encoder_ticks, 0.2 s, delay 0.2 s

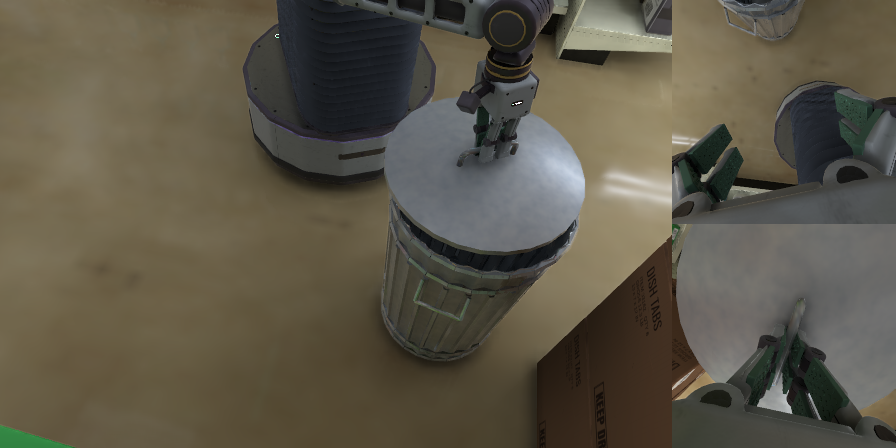R joints 77 -7 -64 41 -121 89 -50, 723 84 646, 12 7 -99, -99 -5 -13, 9. L joints 89 53 -77 133 -82 99 -99, 376 134 747, 0 0 -100, 0 -100 0, 112. Torso joints 34. Camera 1224 -308 1272, -54 14 -83, 23 97 1
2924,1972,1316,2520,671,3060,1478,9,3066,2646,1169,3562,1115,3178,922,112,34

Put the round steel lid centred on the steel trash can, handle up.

2926,1931,1308,2439,668,3018,1451,0,3066,2646,1169,3562,1115,3177,922,112,34
